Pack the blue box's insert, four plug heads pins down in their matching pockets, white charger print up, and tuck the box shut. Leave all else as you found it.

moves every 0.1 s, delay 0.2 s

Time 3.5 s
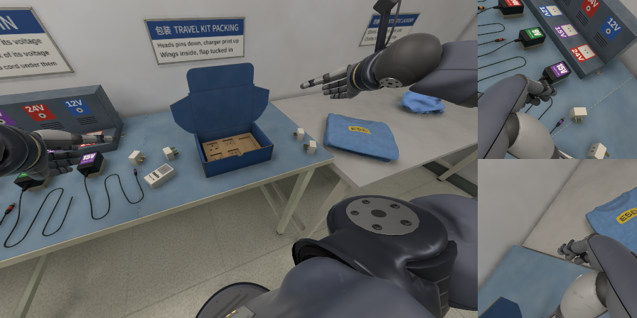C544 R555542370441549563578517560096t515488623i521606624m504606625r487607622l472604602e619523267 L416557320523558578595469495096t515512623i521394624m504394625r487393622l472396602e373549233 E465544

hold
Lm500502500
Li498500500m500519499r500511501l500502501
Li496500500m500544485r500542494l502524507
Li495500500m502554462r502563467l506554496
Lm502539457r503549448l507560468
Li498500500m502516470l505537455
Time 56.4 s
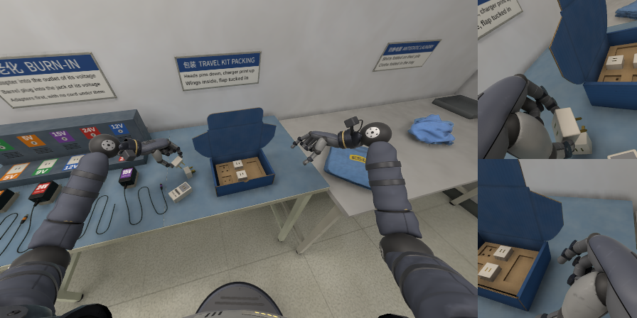C546 R557605360435574483474500597051t515502625i515592626m507543574r490541566l479539560e599610276 L440615360534594509440529425021t515478624i516429625m506455563r490457556l478459551e388607269 E501546

L536494491514509510500
L536496492514509510500
L535498492513508511500
L534499492514507512500
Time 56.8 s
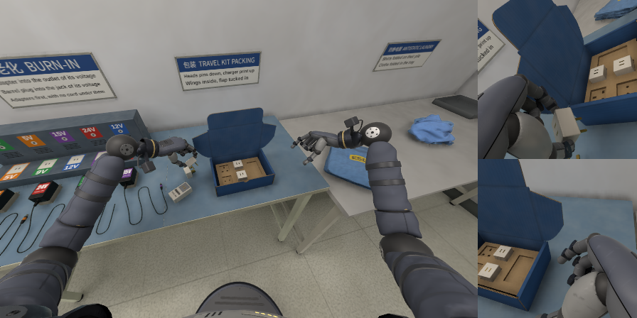C546 R557605360435574483474500597051t515502625i515592626m507543574r490541566l479539560e599610276 L455612357522594525426533441021t515478624i516429625m506455563r490457556l478459551e391609271 E501546

L533501492514507512500
L532503492513507512500
L531504492513507512500
L530506492513507513500
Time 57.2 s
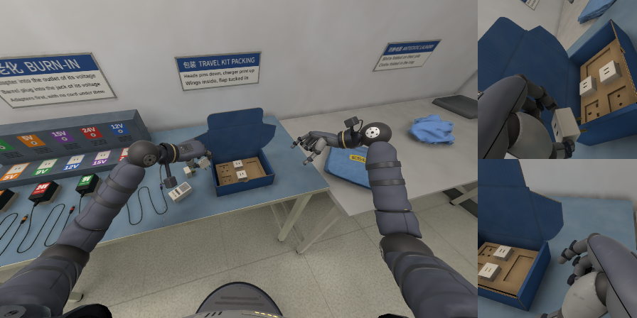C546 R557605360435574483474500597051t515502625i515592626m507543574r490541566l479539560e599610276 L467612355510591540416530454021t515478624i516429625m506455563r490457556l478459551e394611273 E501546

L529509493512506514500
L527512493512505514500
L524515494511505514500
L520517495510505514500
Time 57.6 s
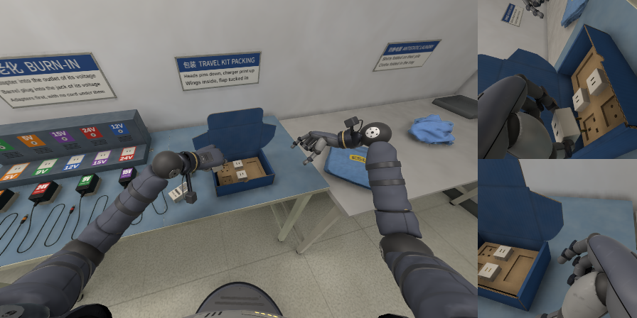C546 R557605360435574483474500597051t515502625i515592626m507543574r490541566l479539560e599610276 L480616352495581558407518468021t515478624i516429625m506455563r490457556l478459551e403615276 E501546

L512518497508503511500
L506517498505502508500
L502511499503501504500
hold
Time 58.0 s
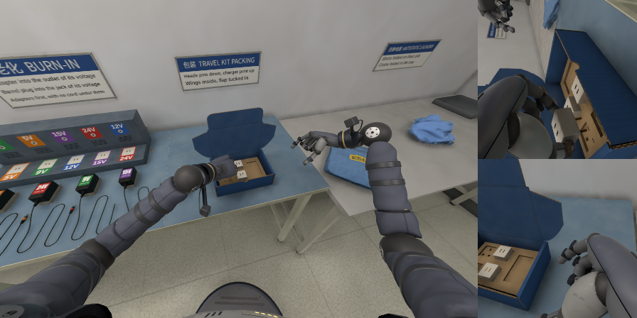C546 R557605360435574483474500597051t515502625i515592626m507543574r490541566l479539560e599610276 L486623351485572568403505474021t515478624i516429625m506455563r490457556l478459551e407617276 E501546

hold
hold
L502505500500500501500
L504510501
L503512501500500501500
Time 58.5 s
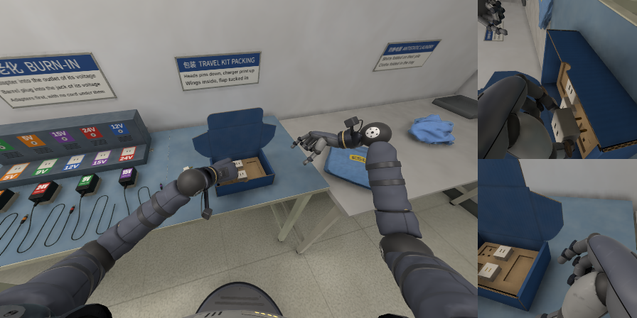C546 R557605360435574483474500597051t515502625i515592626m507543574r490541566l479539560e599610276 L486624351485571569403504475021t515478624i516429625m506455563r490457556l478459551e407618275 E501546

L501512501
L500512500
L500511499
L500506500
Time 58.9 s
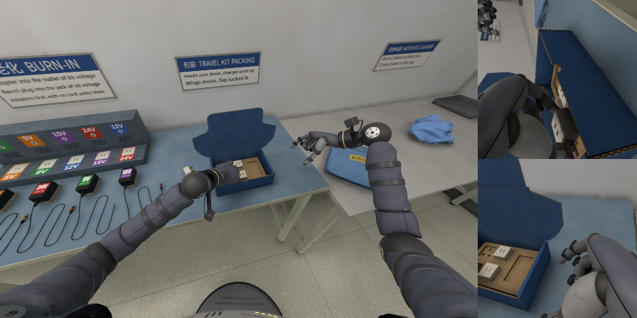C546 R557605360435574483474500597051t515502625i515592626m507543574r490541566l479539560e599610276 L487629352484571569403503474021t515478624i516429625m506455563r490457556l478459551e408619274 E501546

L500502500
hold
hold
L500503500
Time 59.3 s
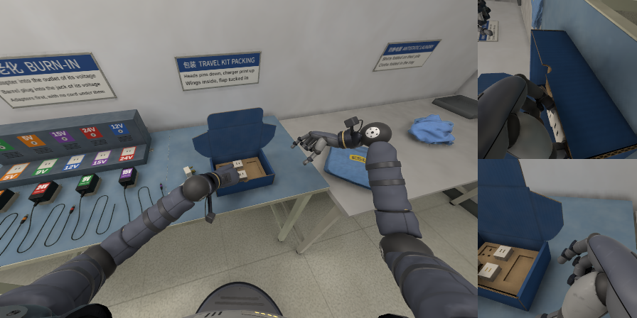C546 R557605360435574483474500597051t515502625i515592626m507543574r490541566l479539560e599610276 L487631351484571569403503475021t515478624i516429625m506455563r490457556l478459551e408620273 E501546

L500507500
L500508500
L500506500
L500504500
hold
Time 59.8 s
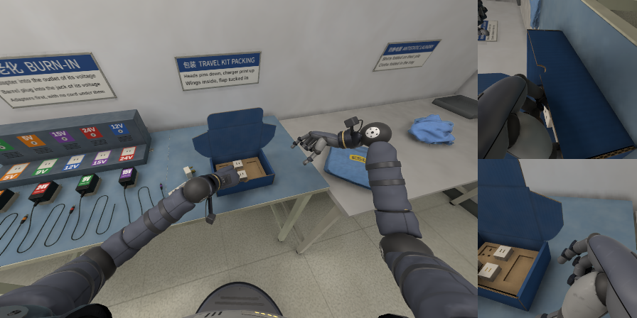C546 R557605360435574483474500597051t515502625i515592626m507543574r490541566l479539560e599610276 L487634352484571569403503475021t515478624i516429625m506455563r490457556l478459551e408620272 E501546

hold
Lt502487497i501513497
Lt500496499i500504499
Lt500501500i500499500
